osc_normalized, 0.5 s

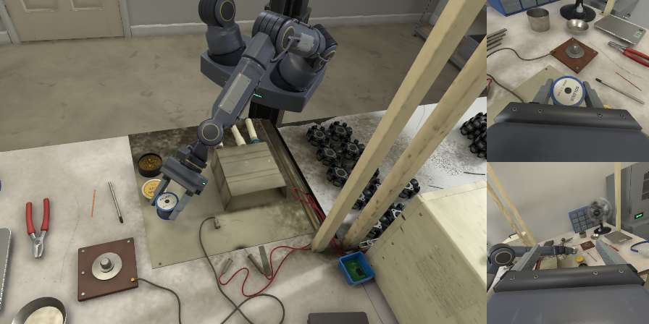R 417 -254 426, 79 61 -7, 59 -78 -22, 110. L 797 91 72, 82 -10 -56, -12 -99 0, 57. Camera 1141 416 798, -61 -24 -75, -47 88 11

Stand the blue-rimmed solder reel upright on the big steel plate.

[0.000, 0.003, 0.000, 0.000, 0.000, 0.000, -1.00, 0.033, 0.228, -0.235, 0.003, 0.000, 0.025, 0.07]
